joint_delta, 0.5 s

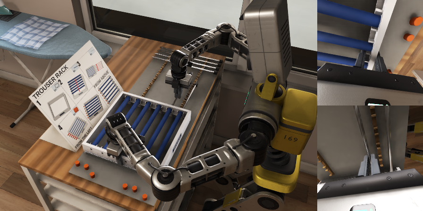R joints 92 38 -91 105 91 -89 -22, 426 -131 58, 0 0 -100, -100 1 0, 7. L joints 84 50 -82 85 86 -93 35, 503 286 48, 0 0 -100, 1 100 0, 24. Torso joints 379. Base. Camera 67 906 1063, 29 -65 -70, -92 -39 -2

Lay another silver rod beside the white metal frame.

R495369508437498495569535 L501497499501500498503477 B500500500
